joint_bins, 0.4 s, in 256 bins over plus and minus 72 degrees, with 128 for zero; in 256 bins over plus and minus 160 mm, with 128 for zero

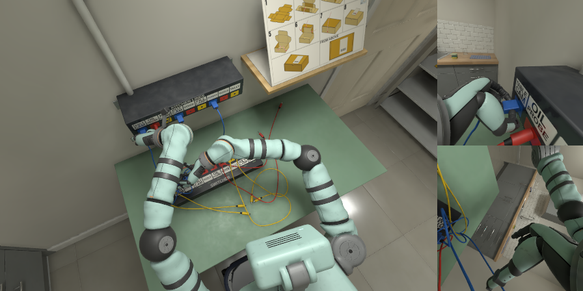R joints 122 38 -75 77 -48 45 56, 577 162 1049, 55 66 -50, -77 64 0, 60, tips 13 -10 103, 12 89 104, 5 36 64. L joints 146 43 -113 58 -138 107 -67, 744 217 1146, 76 5 -64, 6 -100 0, 8, tips 10 -25 91, 14 -52 94, 5 -38 52. Torso joints 104. Base. Camera 256 128 1806, 43 -17 -88, -43 -90 -3

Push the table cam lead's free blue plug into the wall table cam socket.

134 128 122 125 128 138 135 126 128 141 120 128 117 123 128 128 128 130 132 127 136 127 130 130 24 122 149 141 122 104 147 128 128 128 128 128 128 128
